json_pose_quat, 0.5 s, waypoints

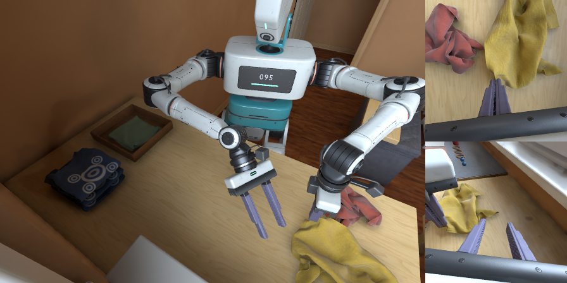R 640 47 127, 60 51 -62, 64 -76 0, 50. L 559 180 77, 1 8 -100, 98 -21 0, 2. Base. Camera 906 -62 690, -69 -13 -71, -18 98 0
{"right": {"position": [0.640, 0.047, 0.127], "rotation": [0.150, -0.845, -0.308, -0.410], "gripper": 0.050}, "left": {"position": [0.559, 0.180, 0.077], "rotation": [0.028, -0.776, -0.630, -0.031], "gripper": 0.002}, "base": [0.000, 0.000, 0.000]}

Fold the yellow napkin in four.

{"right": {"rotation": [0.150, -0.846, -0.309, -0.407]}, "left": {"position": [0.557, 0.178, 0.076], "gripper": 0.000}}
